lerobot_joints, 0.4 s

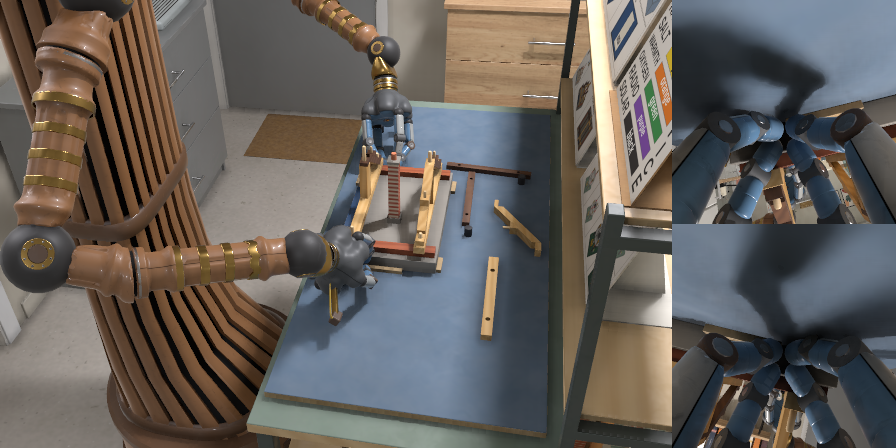R joints 96 52 -123 112 84 -51 -128, 485 -186 40, 16 72 -67, -81 49 32, 12, tips 0 -16 179, 14 1 178, -1 16 178, -17 -1 179. L joints 93 56 -125 112 87 -45 -128, 484 191 40, 17 -72 -67, 81 49 -32, 12, tips 0 16 179, 14 -1 178, 0 -16 179, -17 1 179. Torso joints 509. Base. Camera 759 -1334 1052, -21 76 -61, 97 22 -5
{"right_j1.pos": 95.5, "right_j2.pos": 51.9, "right_j3.pos": -123.2, "right_j4.pos": 111.7, "right_j5.pos": 84.3, "right_j6.pos": -50.6, "right_j7.pos": -128.0, "right_grip.pos": 6, "right_thumb_x.pos": 0.0, "right_thumb_y.pos": -15.8, "right_thumb_z.pos": 178.9, "right_index_x.pos": 14.1, "right_index_y.pos": 0.9, "right_index_z.pos": 178.3, "right_middle_x.pos": -0.8, "right_middle_y.pos": 16.1, "right_middle_z.pos": 178.4, "right_ring_x.pos": -17.2, "right_ring_y.pos": -1.4, "right_ring_z.pos": 179.5, "left_j1.pos": 92.6, "left_j2.pos": 56.2, "left_j3.pos": -125.0, "left_j4.pos": 111.7, "left_j5.pos": 87.2, "left_j6.pos": -45.3, "left_j7.pos": -127.8, "left_grip.pos": 6, "left_thumb_x.pos": 0.0, "left_thumb_y.pos": 16.0, "left_thumb_z.pos": 178.7, "left_index_x.pos": 13.7, "left_index_y.pos": -0.8, "left_index_z.pos": 178.1, "left_middle_x.pos": -0.3, "left_middle_y.pos": -15.9, "left_middle_z.pos": 179.2, "left_ring_x.pos": -16.7, "left_ring_y.pos": 0.6, "left_ring_z.pos": 179.4, "t1.pos": 509.1, "forward.pos": 0.0, "left.pos": 0.0, "turn_left.pos": 0.0}

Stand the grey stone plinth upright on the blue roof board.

{"right_j1.pos": 95.9, "right_j2.pos": 51.8, "right_j3.pos": -123.2, "right_j4.pos": 111.4, "right_j5.pos": 85.6, "right_j6.pos": -50.6, "right_j7.pos": -129.5, "right_grip.pos": 14, "right_thumb_x.pos": 0.0, "right_thumb_y.pos": -15.7, "right_thumb_z.pos": 178.8, "right_index_x.pos": 21.1, "right_index_y.pos": -2.1, "right_index_z.pos": 181.3, "right_middle_x.pos": -5.1, "right_middle_y.pos": 31.0, "right_middle_z.pos": 184.4, "right_ring_x.pos": -29.0, "right_ring_y.pos": 4.6, "right_ring_z.pos": 184.2, "left_j1.pos": 93.2, "left_j2.pos": 56.0, "left_j3.pos": -125.1, "left_j4.pos": 111.6, "left_j5.pos": 88.5, "left_j6.pos": -45.3, "left_j7.pos": -129.2, "left_grip.pos": 12, "left_thumb_x.pos": 0.0, "left_thumb_y.pos": 16.5, "left_thumb_z.pos": 178.9, "left_index_x.pos": 22.7, "left_index_y.pos": 2.2, "left_index_z.pos": 182.1, "left_middle_x.pos": -8.1, "left_middle_y.pos": -27.2, "left_middle_z.pos": 183.9, "left_ring_x.pos": -26.7, "left_ring_y.pos": -3.5, "left_ring_z.pos": 183.4, "t1.pos": 509.1, "forward.pos": 0.0, "left.pos": 0.0, "turn_left.pos": 0.0}
